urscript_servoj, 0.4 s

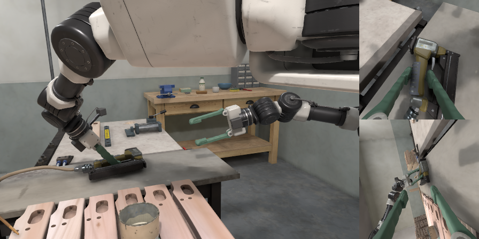R joints 72 13 -53 88 -31 -12 -46, 645 154 119, 37 89 -26, -10 -24 -97, 62. L joints -59 144 33 42 6 57 -107, 764 429 25, 22 -57 -79, -97 -23 -11, 40. Torso joints 422. Camera -81 570 350, 88 -42 -22, -44 -90 -3
servoj([1.2531, 0.2197, -0.9230, 1.5378, -0.5380, -0.2047, -0.8067]) # right
rq_move(127) # right
servoj([-1.0342, 2.5139, 0.5682, 0.7396, 0.1117, 0.9960, -1.8599]) # left
rq_move(173) # left
set_torso([0.422])

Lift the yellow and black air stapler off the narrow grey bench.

servoj([1.2533, 0.2384, -0.9237, 1.5554, -0.5668, -0.1734, -0.8019]) # right
servoj([-0.9821, 2.5029, 0.5436, 0.7898, 0.1047, 0.9858, -1.8539]) # left
rq_move(193) # left
